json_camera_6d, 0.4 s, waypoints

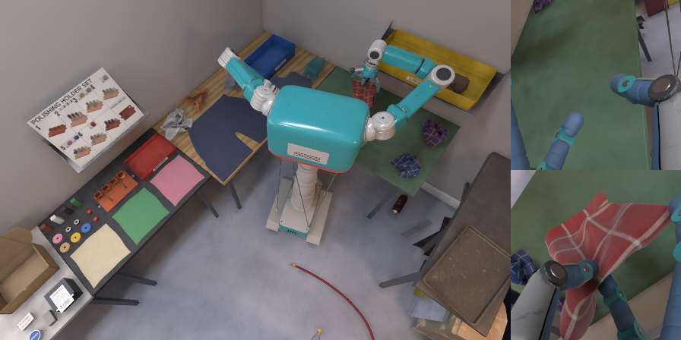R 572 -449 1468, 9 45 89, 67 -69 28, 0, tips 0 -6 123, 75 0 122, 0 7 123, -76 0 122. L 243 -399 1705, 87 45 19, -28 78 -56, 36, tips 0 25 123, 95 0 110, 0 -25 123, -97 0 108. Base. Camera 2350, -8 -45 -89
{"right": {"position": [0.572, -0.449, 1.468], "rotation": [-0.742, -0.567, 0.358, 0.665, -0.691, 0.284], "gripper": 0.000, "thumb": [0.000, -0.006, 0.123], "index": [0.075, 0.000, 0.122], "middle": [0.000, 0.007, 0.123], "ring": [-0.076, 0.000, 0.122]}, "left": {"position": [0.243, -0.399, 1.705], "rotation": [0.402, -0.440, -0.803, -0.276, 0.778, -0.565], "gripper": 0.036, "thumb": [0.000, 0.025, 0.123], "index": [0.095, 0.000, 0.110], "middle": [0.000, -0.025, 0.123], "ring": [-0.097, 0.000, 0.108]}, "base": [0.000, 0.000, 0.000]}

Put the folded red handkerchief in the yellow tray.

{"right": {"position": [0.684, -0.431, 1.349], "rotation": [-0.749, -0.555, 0.361, 0.656, -0.698, 0.286], "gripper": 0.000, "thumb": [0.000, 0.009, 0.113], "index": [0.075, 0.000, 0.122], "middle": [0.000, -0.015, 0.107], "ring": [-0.076, 0.000, 0.122]}, "left": {"position": [0.243, -0.399, 1.705], "rotation": [0.403, -0.440, -0.803, -0.276, 0.778, -0.565], "gripper": 0.037, "thumb": [0.000, 0.025, 0.123], "index": [0.097, 0.000, 0.108], "middle": [0.000, -0.025, 0.123], "ring": [-0.097, 0.000, 0.108]}, "base": [0.000, 0.000, 0.000]}
